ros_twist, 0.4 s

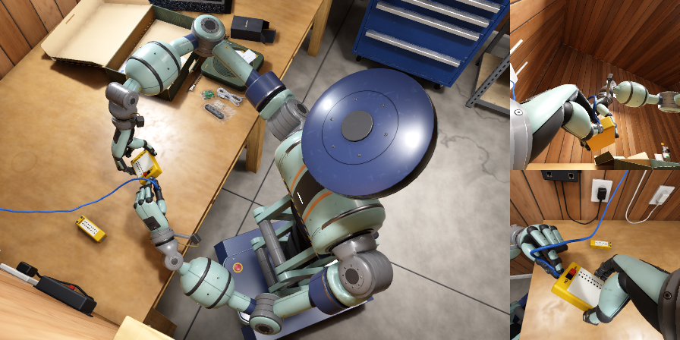R 483 -290 149, -42 20 -88, 89 25 -37, 60, tips 13 10 124, 23 85 126, 6 84 125, -10 43 56. L 471 -207 168, -21 -97 -12, -42 20 -89, 0, tips 16 -37 124, 16 -55 125, 7 -45 63, -10 -43 55. Camera 406 316 1142, -20 -42 -88, -94 35 4

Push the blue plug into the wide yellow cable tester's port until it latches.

right_twist: {linear: {x: 0.000, y: 0.000, z: 0.000}, angular: {x: 0.00, y: 0.00, z: 0.00}}
right_gripper: {position: 0.045}
right_thumb: {thumb_x: 0.000, thumb_y: 0.000, thumb_z: 0.000}
right_index: {index_x: 0.000, index_y: 0.000, index_z: 0.000}
right_middle: {middle_x: 0.000, middle_y: 0.000, middle_z: 0.000}
right_ring: {ring_x: 0.000, ring_y: 0.000, ring_z: 0.000}
left_twist: {linear: {x: -0.003, y: 0.026, z: 0.007}, angular: {x: 0.00, y: 0.00, z: 0.00}}
left_gripper: {position: 0.000}
left_thumb: {thumb_x: 0.000, thumb_y: 0.000, thumb_z: 0.000}
left_index: {index_x: 0.000, index_y: 0.000, index_z: 0.000}
left_middle: {middle_x: 0.000, middle_y: 0.000, middle_z: 0.000}
left_ring: {ring_x: 0.000, ring_y: 0.000, ring_z: 0.000}
